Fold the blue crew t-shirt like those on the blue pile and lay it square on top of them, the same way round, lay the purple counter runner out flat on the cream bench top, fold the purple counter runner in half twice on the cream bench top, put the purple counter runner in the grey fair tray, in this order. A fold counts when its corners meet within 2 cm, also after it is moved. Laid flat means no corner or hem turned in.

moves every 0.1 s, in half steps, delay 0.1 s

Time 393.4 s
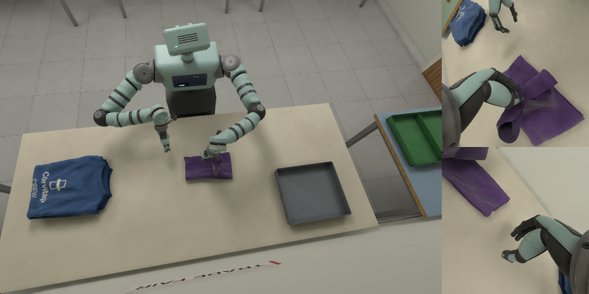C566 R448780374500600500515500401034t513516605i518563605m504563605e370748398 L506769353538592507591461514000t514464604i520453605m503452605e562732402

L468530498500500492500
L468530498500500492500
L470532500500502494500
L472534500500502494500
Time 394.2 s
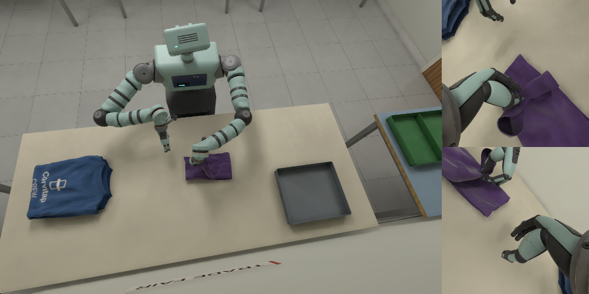C566 R447780374500600500515500401034t513516605i518563605m504563605e370748398 L492785351548587508586451513000t514464604i520453605m503452605e544738398

L492512502498500498500
hold
hold
hold
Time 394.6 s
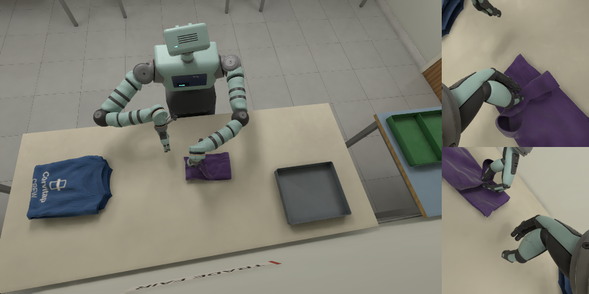C566 R447780374500600500515500401034t513516605i518563605m504563605e370748398 L491787351549587507586450513000t514464604i520453605m503452605e543739397

hold
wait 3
L502496502500498500500
L500494500500496498500
L496494498500496498500
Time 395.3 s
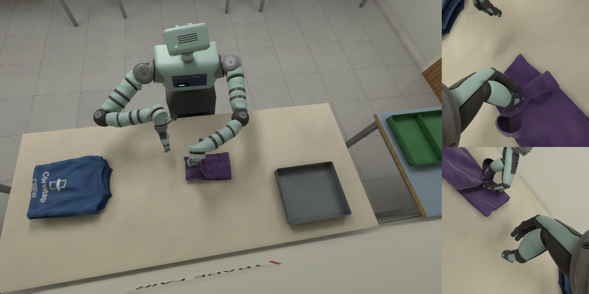C566 R448780374500600500515500401034t513516605i518563605m504563605e370748398 L491787350550586508585450514000t514464604i520453605m503452605e543739397

L494494498500496498500
L494492498500494498500
L494494498500494496500
L494496498500494496500
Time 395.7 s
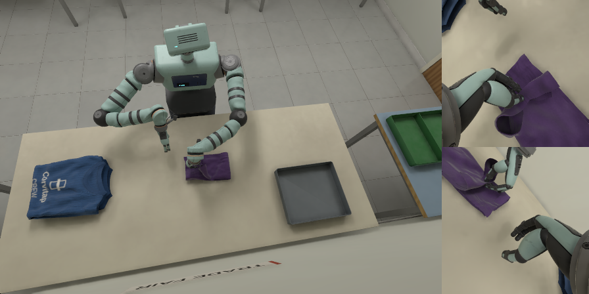C566 R447780374500600500515500401034t513516605i518563605m504563605e370748398 L489786349551585511583448517000t514464604i520453605m503452605e539737397

L494500498500494496500
L492502500502496496500
L494504500502496496500
L494504500500496498500
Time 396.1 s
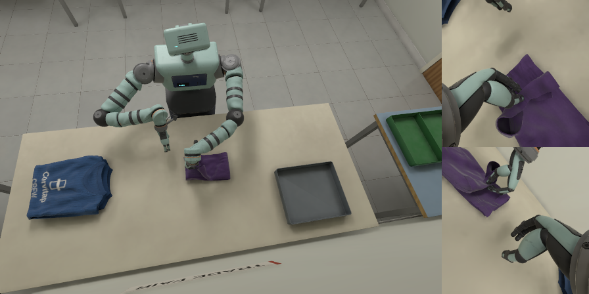C566 R447780374500600500515500401034t513516605i518563605m504563605e370748398 L488787349553584513581445519000t514464604i520453605m503452605e536737397

L496502500
L500500502500498498500
hold
hold
